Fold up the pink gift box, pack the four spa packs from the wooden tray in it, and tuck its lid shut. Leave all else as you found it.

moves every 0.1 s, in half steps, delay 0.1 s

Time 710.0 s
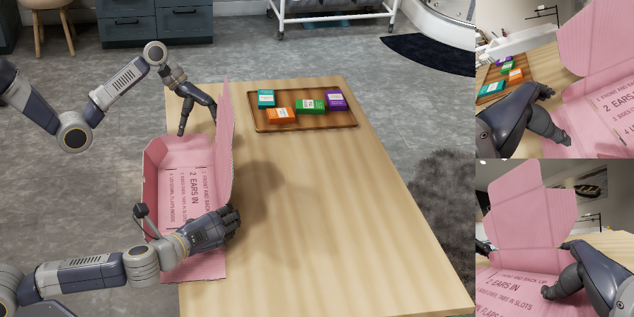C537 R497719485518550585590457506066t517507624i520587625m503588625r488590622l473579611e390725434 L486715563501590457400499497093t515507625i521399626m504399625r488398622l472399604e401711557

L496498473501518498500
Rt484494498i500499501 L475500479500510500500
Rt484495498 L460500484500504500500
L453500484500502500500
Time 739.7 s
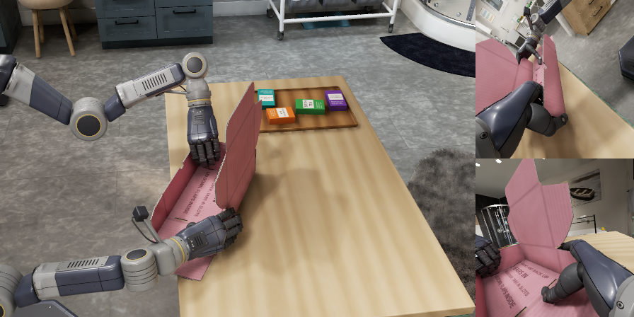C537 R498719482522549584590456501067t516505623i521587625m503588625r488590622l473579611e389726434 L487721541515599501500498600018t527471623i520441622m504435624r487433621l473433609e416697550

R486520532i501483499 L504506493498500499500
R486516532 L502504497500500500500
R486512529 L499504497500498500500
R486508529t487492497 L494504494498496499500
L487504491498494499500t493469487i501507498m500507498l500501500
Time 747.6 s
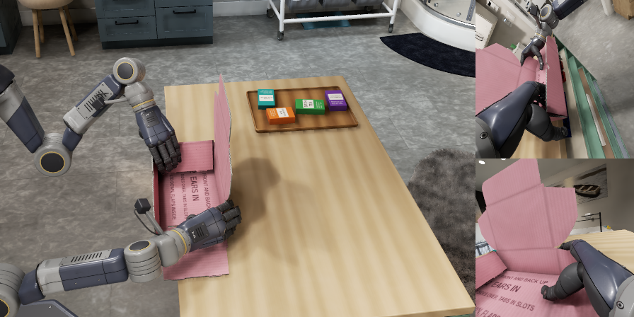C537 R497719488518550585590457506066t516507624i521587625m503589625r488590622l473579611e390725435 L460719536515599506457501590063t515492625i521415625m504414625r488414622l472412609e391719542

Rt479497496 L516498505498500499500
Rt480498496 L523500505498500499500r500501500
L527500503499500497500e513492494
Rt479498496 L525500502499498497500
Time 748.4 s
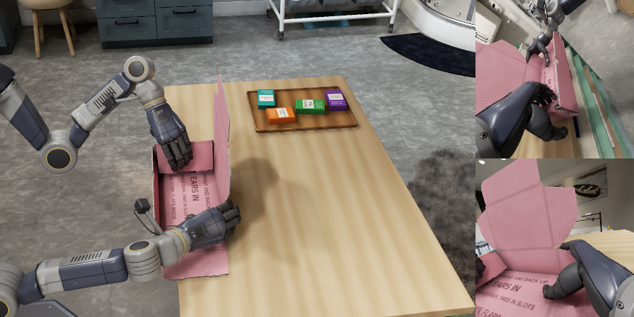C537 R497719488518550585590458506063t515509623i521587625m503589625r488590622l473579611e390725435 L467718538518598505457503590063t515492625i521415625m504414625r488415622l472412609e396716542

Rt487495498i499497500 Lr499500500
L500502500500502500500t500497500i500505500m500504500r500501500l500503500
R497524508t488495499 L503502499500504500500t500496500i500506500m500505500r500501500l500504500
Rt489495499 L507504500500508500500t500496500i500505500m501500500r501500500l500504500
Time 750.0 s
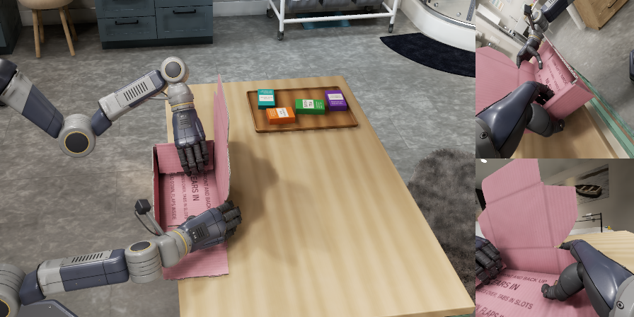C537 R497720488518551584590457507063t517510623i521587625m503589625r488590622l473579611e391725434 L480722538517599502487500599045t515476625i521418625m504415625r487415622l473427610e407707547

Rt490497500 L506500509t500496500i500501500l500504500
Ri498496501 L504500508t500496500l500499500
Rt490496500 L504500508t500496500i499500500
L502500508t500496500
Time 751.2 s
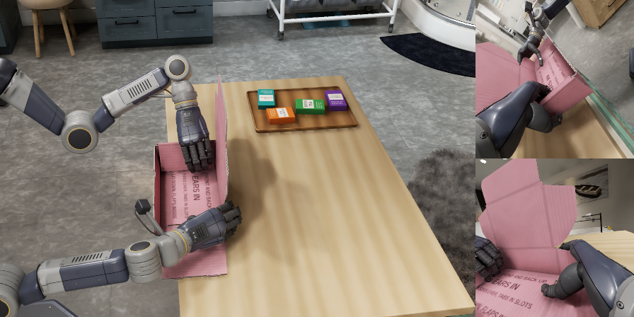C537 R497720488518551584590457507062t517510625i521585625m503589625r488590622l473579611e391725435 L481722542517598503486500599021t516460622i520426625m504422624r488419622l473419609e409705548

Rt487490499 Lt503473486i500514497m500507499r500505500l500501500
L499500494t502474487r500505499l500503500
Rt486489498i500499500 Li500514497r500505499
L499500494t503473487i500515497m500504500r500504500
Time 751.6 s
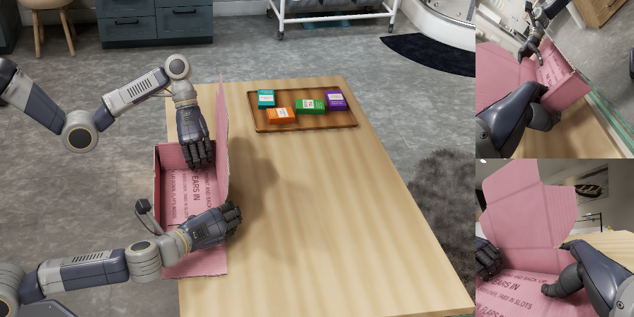C537 R497719488518551584590457507062t517510625i520586625m503589625r488590622l473579611e391725435 L481722543517599502486500599016t516458621i520427625m504426624r488424621l473422609e409705549

Rt486488497i500499500 Lm500504500r500503500l500503500
Rt485487497i500499500 Lm500505499r500504500
Rr500499500 Lt502473486i500514497m500505499r500504500l500503500
Rt485487497 Ll500502500
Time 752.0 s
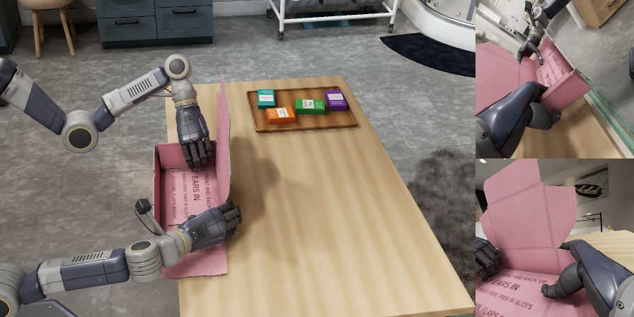C537 R497719488518551584590457507063t517509625i521587625m503589625r488590622l473579611e391725435 L481722543517599502486500599011t516456622i521431624m504430624r488429621l473425609e409705549

Lt502473486r500503500l500502500
Rt485487497 Lr500503499l500502500
Lr500503499
Rt485488497i499499501 Lr500502500l500502500
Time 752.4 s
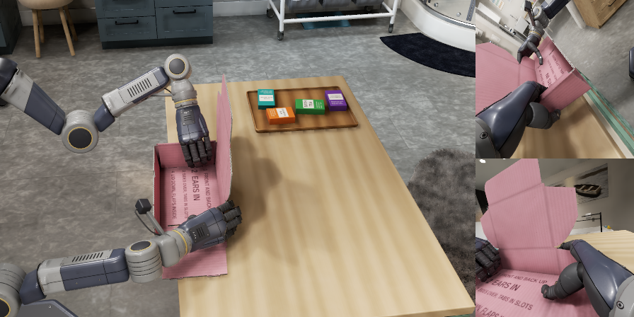C537 R497719488518550584590457506064t517508624i521587625m503589625r488589622l473579611e391725435 L481722543517599503486500599007t516454622i521433624m504431623r488432621l473427609e409705549

Rr500501500
Rt485489497 Lr500501500
Ri500497500 Lt501475486r500499500
Rt485490497
Rt485491497i500496500 L500498488t501476486r500501500
L499498490m501502499r500502500
Rt486492498 Lt501474486i500511497m501504499r500504499l499502500
Rt486493498
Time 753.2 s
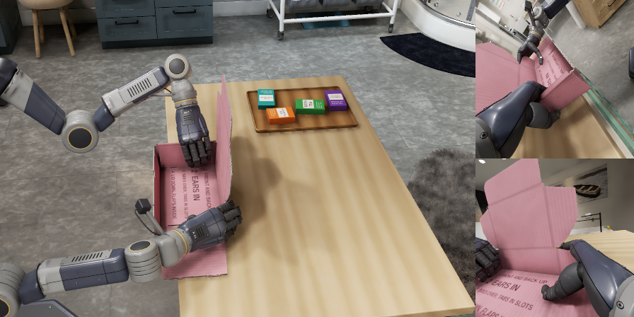C537 R497719488518550584590457506065t517508623i521588625m503589625r488590622l473579611e390725435 L481722543517599503486500599006t516454621i521433624m504432623r488432621l473429609e409705549

L501498491r500503499
Rt486492498 Ll500501500
Ri500496501
L501498491
L500498493
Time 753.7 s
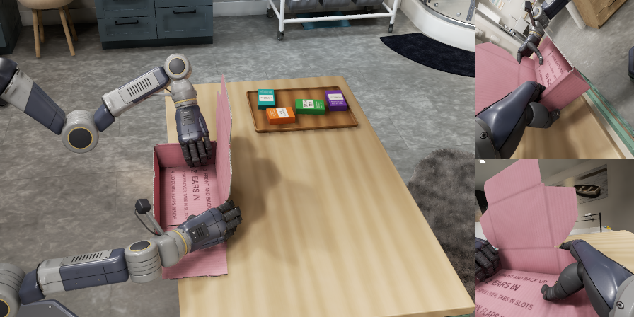C537 R497720488518550584590457506065t517508623i521588625m503589625r488590622l473579611e390725435 L481722544517599503486500599004t516453622i521434624m505433623r487433621l472431609e409705549

Rt486491497
Lt501475487
Ri499495500 Lm500503499
Lt501476487
Lr501503499
Rt486491498
Rr499500500 Lm500504498
Ri499497500 Lt500481491i500508498m500503499
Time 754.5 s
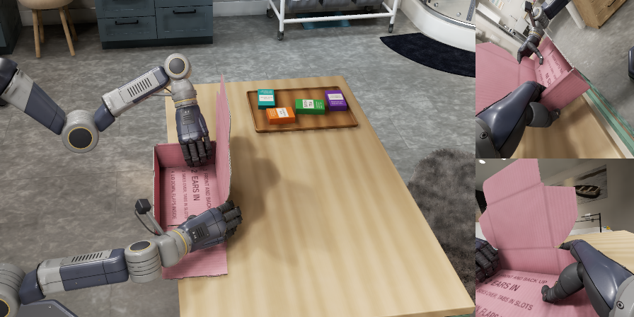C537 R497720488519550584590457506065t517507622i521586625m503589625r487590622l473579611e390725435 L481722544517599503486500599004t516453622i521434624m505433623r488433621l472431609e409705549

L503498492501502491500t500494497i500503499m500501499r500501500
Rt487490498 L503496492502502479500t500501500i500499500m500499500r500499500l500499500
Rr501500500 L503494492503502471500t500502500i500498500m500498500r500497500l500497500
Ri499498500 L504494493503502466500t499501499i500496500m500496500
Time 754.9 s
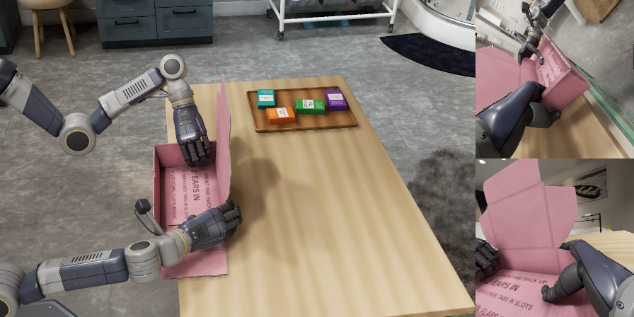C537 R497720488519550584590457506065t517507622i520586625m503589625r487590622l473579611e390725435 L481722543526596504487500599008t517456623i522433624m505432623r488432621l472431609e407707548

L503494495504502464500i500498500m500498500r499500500l500501500
L503496495504500464500i500501500m500502500r500503500l500503500
L503496495503500466500t499497499i500504500m500505500r500505500
Rt486489498i500498501 L504496498503502466500i500506500m500506500
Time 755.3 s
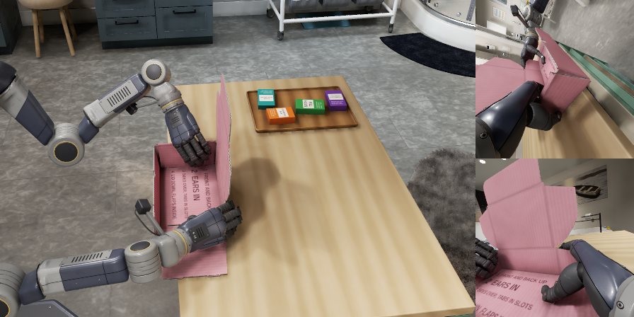C537 R497720488519550584590457506065t517507622i520587625m503589625r488590622l473579611e390725435 L483720543550586507487500599013t517460623i522432624m505431623r488432621l473431609e399714547

Rr500499500 L504496498504502469500t498495498m500505500
L505498496503502473500t498494498
L507500497503502478500t498494498m500502500
L507502497501500484500t498493498
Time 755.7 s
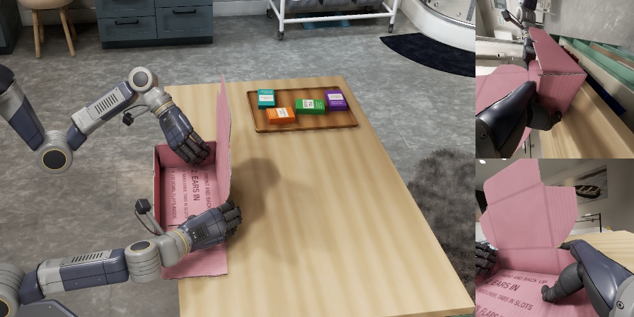C537 R497720488519550584590457506066t517507622i521588625m503589625r488589622l473579611e390725435 L485719543568573508488499599008t517460623i522437624m505437623r488435621l473432609e391719546

L505504496499500490500t498492497
Ri500496500 L505510496
Rr500501500 L505518496t498491497
L505526496i500501500m500501500
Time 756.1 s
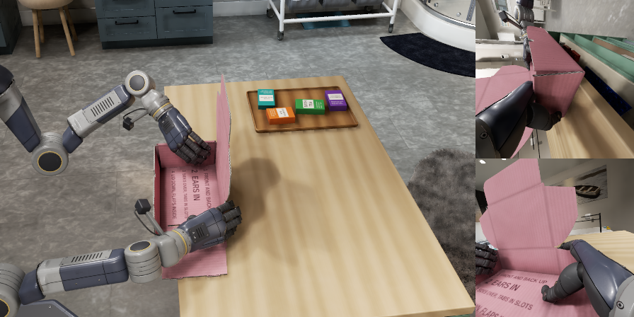C537 R497720488519550584590457506065t517507622i521587625m503589625r488589622l473579611e390725435 L486719543572569509488500599007t517460623i522437624m505437623r488435621l473432609e388721545

L502534497t498490496
Ri499497500 L502542497t499489496
L504548498t500488496
L504550498502504497500t501488496
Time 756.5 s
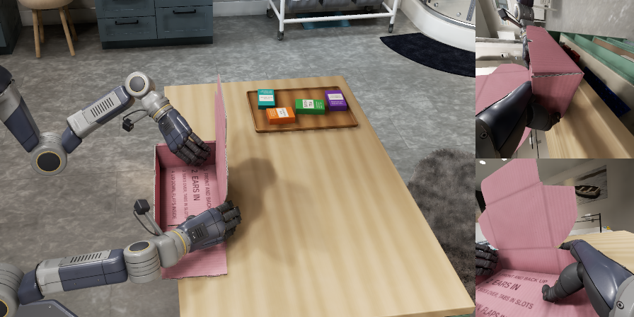C537 R497719488519550585590457506064t516508623i521586625m503589625r488590622l473579611e390725435 L485720543571570509487501599007t513460623i522438624m505438623r488435621l473432609e387721545

L504550498t502487495
L504550498t503486495
Lt505486495
Ri500499501 Lt506486495
Lt506485494
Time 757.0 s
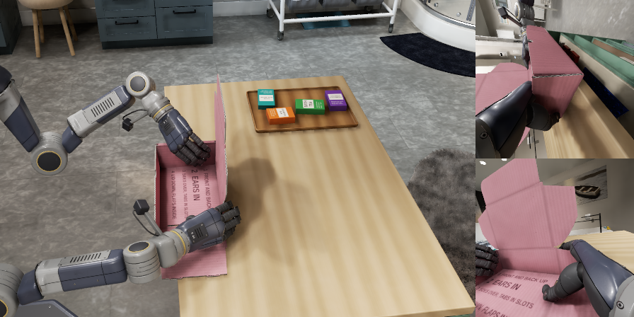C537 R497719488519550585590457506064t516509623i521587625m503589625r488590622l473579611e390725435 L485721543570571509486501599006t512459623i522438624m505438623r488435621l473432609e388721545

Lt507484494
hold
Lt508484494
Lt508483493
L505546496t508483493
Ri500496500 L505534496t508501497i500490501m500489501r500491500l500492500e482510491
L505518496t508518499i500481501m499479501r500484501l500485500
L504506498t507528500i500479500m499477501l500483501
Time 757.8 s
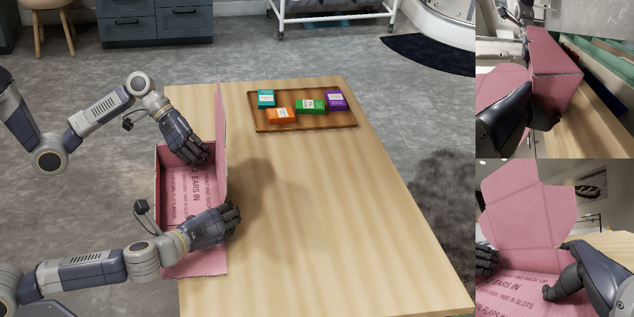C537 R497719488519550585590457506064t516508623i521587625m503589625r488590622l473579611e390725435 L485721542570571509487500599015t517462622i522432625m505432624r488430621l473427609e388721545

Ri499497500 L503496499502502494500t502530501i499486500m500486501r500486500
L498492499501502503500t496519502
L496494495500502512500t494508501l500498499
Ri499499500 L494496494498500521500i500499500
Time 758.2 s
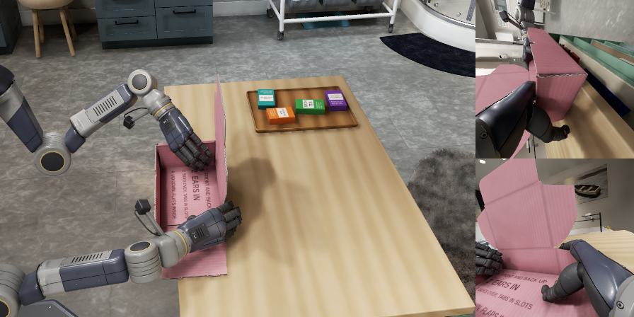C537 R497720488518550584590457506065t517507623i521586625m503589625r488590622l473579611e391726435 L485719542568573508489500599064t519493624i521414625m504413625r488414621l472413610e390720545

Rr500499500 L496500492497500529500
L497502493497500534500
Ri499500500 L496502495497500534500l499497499
L494502494499498535500
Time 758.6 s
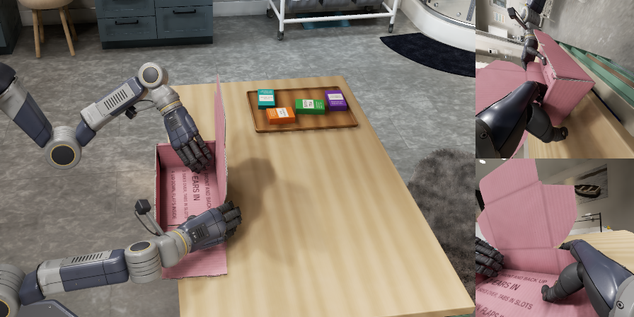C537 R497720488518550585590457506065t517507623i520586625m503589625r488589622l473579611e390725435 L484720540548587506489499599064t516493624i521414625m504413625r488413621l473414610e399714545

Ri500500501 L496502492499498535500
Ri501500500 L496502492500500533500
Rr500501500 L496500492500500533500
L494502491499498531500
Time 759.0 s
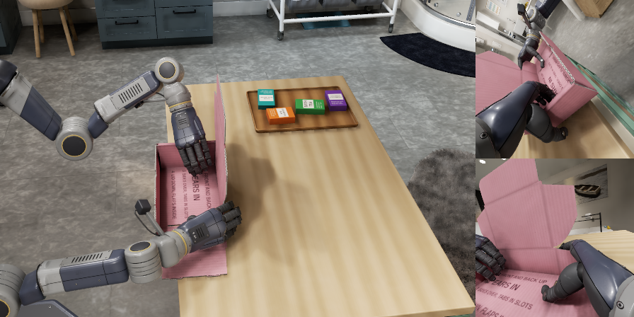C537 R497720488518550585590457506065t517507623i521587625m503589625r488589622l473579611e390725435 L482720538527596506489497599064t516493624i521414625m504413625r488413621l473414610e406709546

L494502491500498529500
Ri499499500 L496504492501500524500
L496506495501500517500
L495510497
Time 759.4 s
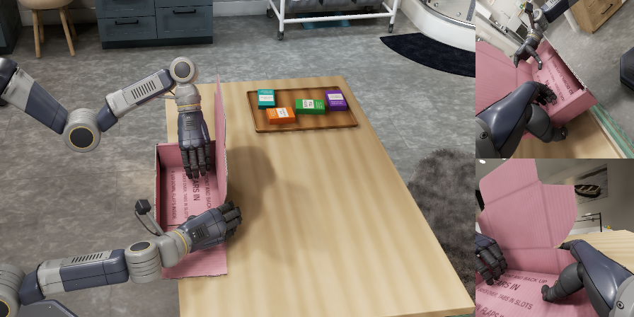C537 R497720488518550585590457506065t517507623i521587625m503589625r488590622l473579611e390725435 L480721536506600506489495599064t516493624i521414625m504413625r488413621l473414610e412702546

L497514498501500503500
L500518500
L501522503
L501524503
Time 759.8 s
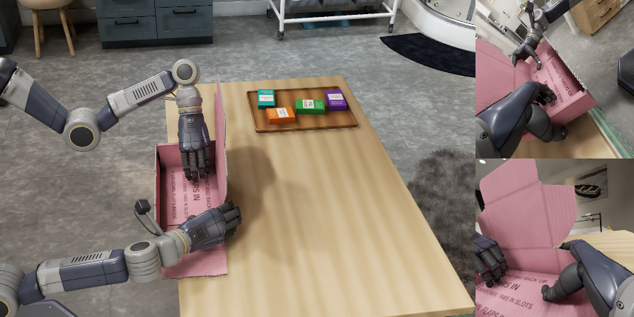C537 R497720488518550584590457506065t517508623i520587625m503589625r488590622l473579611e390725435 L480722535505600505489496599064t516493624i521415625m504413625r488413621l473414610e412702546

Li500498500
Lm499500500
hold
R496520509496498502500t486486497i500504500m500504500r499504500l501501500 Li501497501
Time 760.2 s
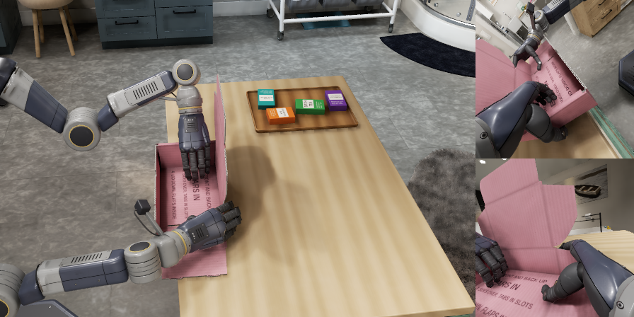C537 R497720488518550585590457506065t517508623i520587625m503589625r488590622l473579611e391725435 L480722535505600504489497599064t516493624i521415625m504414625r488413621l473414610e412702546

R496510509496496514500t486477497i500516500m500513500r499512500l500514497e509496489
R497498508496496528500i500517499r500512499l500514496 Li501496501
R498494503493498529500t488478496i501511499r500511499l500513496 Li500496501
R498492499489498524500i501500500r500507499l500507497
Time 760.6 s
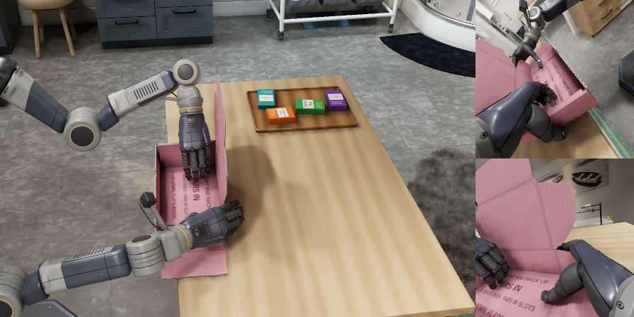C537 R497718488511553584595470507092t511495623i520603625m503600625r487601621l473591609e393724433 L480722535505600504489497599064t516493624i522415625m504413625r488413621l473414610e412702546

R501494491489498517500t495492497r500502500l499507497 Li499495501
R505496482491500511500t503500501i500497501m501500500r501497500l499507497
R504500476490500508500t509506504r501496501
R503498473487500508500t509507504
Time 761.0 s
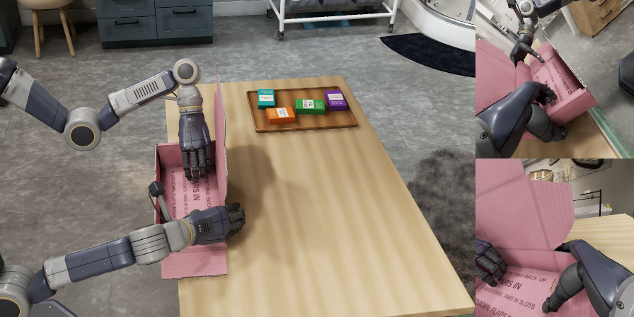C537 R497718485504560580598482509096t507486621i521602625m504601625r487604621l473598605e398722431 L480722536505600503489497599064t516493624i522414626m504413625r488413621l473414610e412702546

R500496471483498511500t506506503
R498492467481496511500t503503501 Li499495500
R493488464477494513500
R490488465472494513500
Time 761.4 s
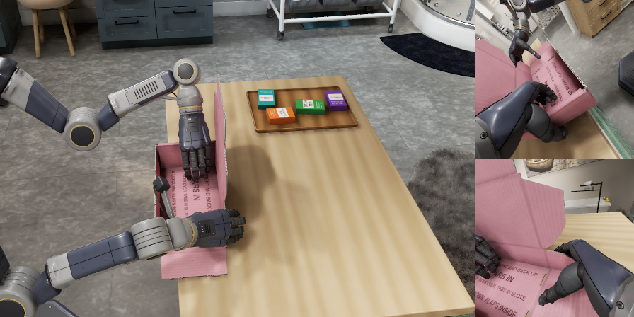C537 R496717478497570571599491513094t514493624i521601626m504601625r488602622l472601604e402720428 L480722536505600503489497599064t516493624i521414626m504413625r488413621l473414610e412702546

R485488468470494509500
R481490478470492506500 Li499495500
R476494489471490500500
R472498499472490496500 Li498494500
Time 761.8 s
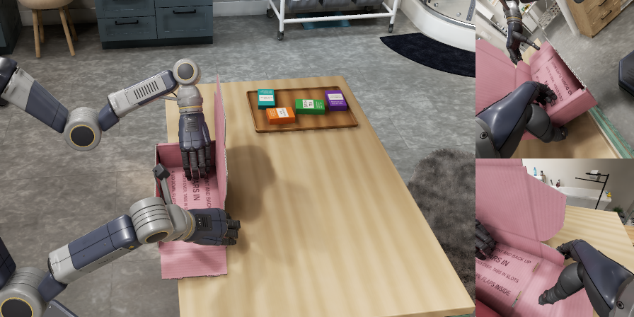C537 R492715471489585551598500520094t515493624i521602625m504601625r488602622l472601604e409715423 L480722536505600503489497599064t516493624i521414626m504413625r488413621l473414610e412702546

R471500507477490495500
R473500516486492496500i500499500
R477500528494494498500i500498500
R481500536499494502500
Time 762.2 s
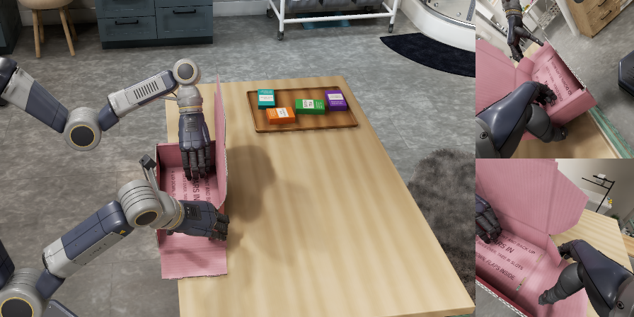C537 R486715473490591541597500525094t515492624i520602625m504601625r488602622l472601604e408715423 L480722536505600503489497599064t516493624i521414626m504413625r488413621l473414610e412702546

R484502535502494501500 Li499493499
R489502528
R496502509500498500500i502501500
R502504487e498498489 Li499493500
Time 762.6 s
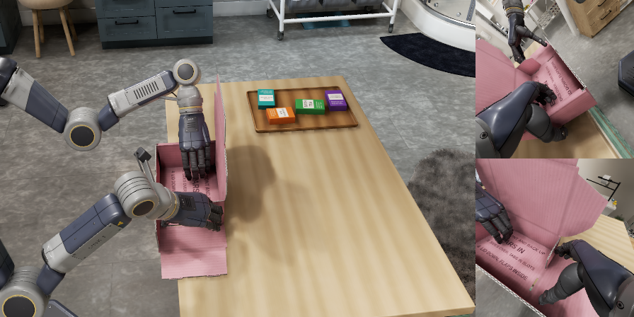C537 R483715479489591541596500527093t515493624i520600625m504601625r488602622l472601604e408716425 L480722536505600503490497599064t516493624i521414625m504413625r488413621l473414610e412702546

R509504465500502500500 Lm501500500
R512504453
R509504451500504500500
R500504452500504500500 Li499493501
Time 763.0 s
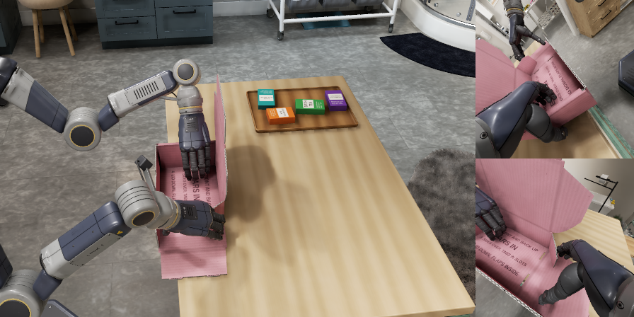C537 R485716471489591540596500526093t515493624i522601625m504601625r488602622l472601604e407716422 L480722536505600504489497599064t516493624i521414625m504413625r488413621l473414610e412702546

R485502457500506500500i499500500
R469500463500508500500
R460500474500512500500
R462500482499512502500
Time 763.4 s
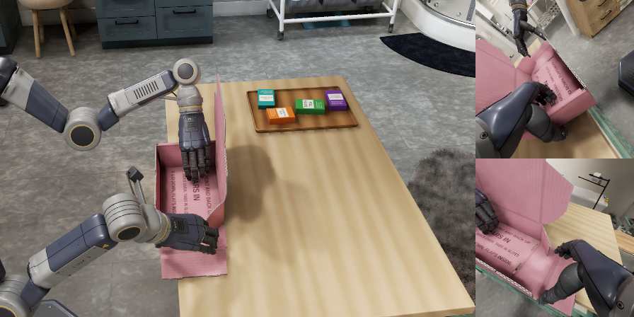C537 R481716463492591541598500521093t515493624i521601625m504601625r488602622l472601604e402718421 L480722536505600503489497599064t516493624i521414626m504413625r488413621l473414610e412702547

R477500492499508502500
hold
R500502500
hold
Li500493499
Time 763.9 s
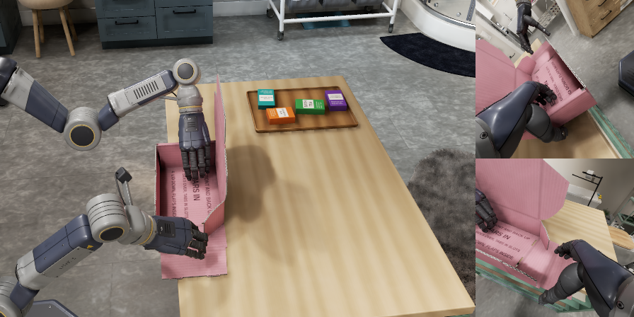C537 R476716461493591541599500516093t515493624i521601625m504601625r488602622l472601604e397721422 L480722536505600503489497599064t516493624i521414626m504413625r488413621l473414610e412702547

hold
R503502499
hold
R502502501
R502500501
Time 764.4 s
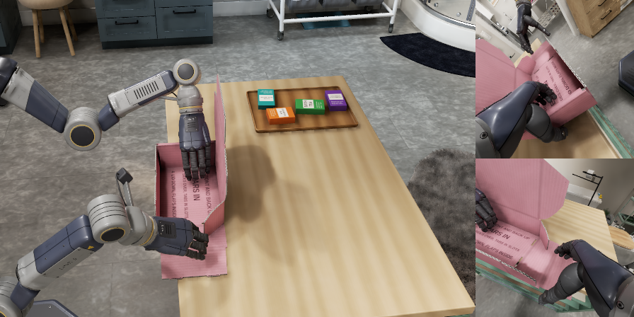C537 R477716461493591541599500516093t515493624i521601625m504601625r488602622l472601604e397721422 L480722536505600503489497599065t516493624i521413625m504413625r488413621l473414610e412702547

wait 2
R491502511500512500500 Li499493501
R481502521500524500500
R487500527500524500500
R503500524500518500500
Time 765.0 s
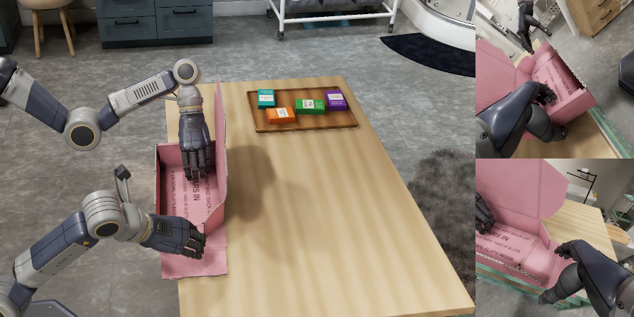C537 R474716464498591542600500505093t515493624i521601625m504601625r488602622l472601604e394723425 L480722536505600503489497599064t516493624i521414626m504413625r488413621l473414610e412702547

R524502518500512500500
R538502515500508500500
R543500514
R541500515500502500500
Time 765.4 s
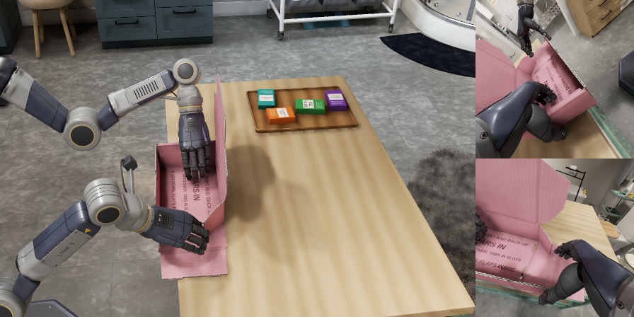C537 R479716468501591542600500497094t515492624i521601625m504601625r488602622l472601604e397722426 L480722536505600503489497599064t516493624i521414626m504413625r488413621l473414610e412702547

R528498519500500500500
R516498523500494500500e520488494 Li499492499
R505498525500488500500t502501501
R501498524500486500500
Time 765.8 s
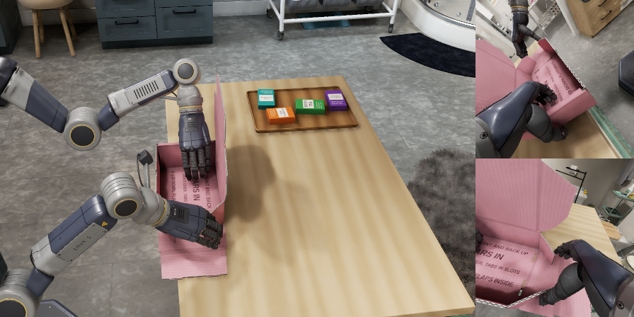C537 R485716472500591542600500499094t513492624i521601625m504601625r488602622l472601604e404718425 L480722536505600503489497599065t516493624i521414626m504413625r488413621l473414610e412702547

R497498529502486497500
R498500532502486494500 L498522499
R496502536500488493500
R496502538500492493500t503502501
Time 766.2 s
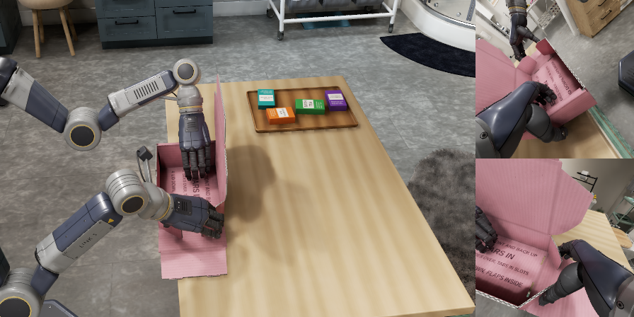C537 R485715478498591542600498509094t514492624i520601625m504601625r488602622l472601604e405718426 L480722536505600503489497599065t516493624i521414625m504413625r488413621l473414610e412702547

R496500546502496494500i501500500
R495500552502498494500t504502501i502501500
R494502553
R494502549501500496500t505501500i503502500
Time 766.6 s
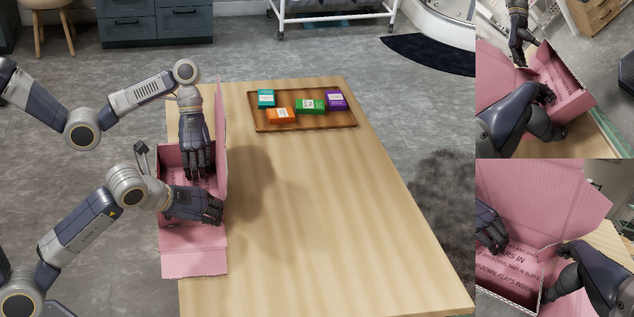C537 R484715486501591542599493513092t513493624i519600626m504601625r488602622l472601604e405718428 L480722536505600504489497599064t516493624i521414625m504413625r488413621l473414610e412702546

R492502533501502498500t505499500i502502500
R489500517501500503500i500501500
R489500505500500507500t502497499i499500500
R489500498499500509500t501497499i499499500
